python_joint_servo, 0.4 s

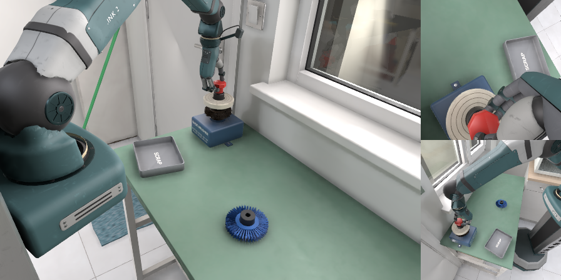R joints -12 52 69 59 -166, 696 107 211, 61 -3 -80, -79 3 -61, 26, tips 14 28 123, 21 69 126, 3 69 125. Torso joints 711. Camera -122 -455 625, 68 49 -55, 60 -80 3
arm.servo_j([-0.202, 0.908, 1.198, 1.030, -2.897])
arm.gripper.move(0.026)
arm.move_thumb(0.014, 0.028, 0.123)
arm.move_index(0.021, 0.069, 0.126)
arm.move_middle(0.003, 0.069, 0.125)
torso.move(0.711)

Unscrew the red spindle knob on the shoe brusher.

arm.servo_j([-0.196, 0.909, 1.194, 1.038, -2.974])
arm.gripper.move(0.011)
arm.move_thumb(0.015, 0.029, 0.124)
arm.move_index(0.021, 0.067, 0.126)
arm.move_middle(0.004, 0.068, 0.125)
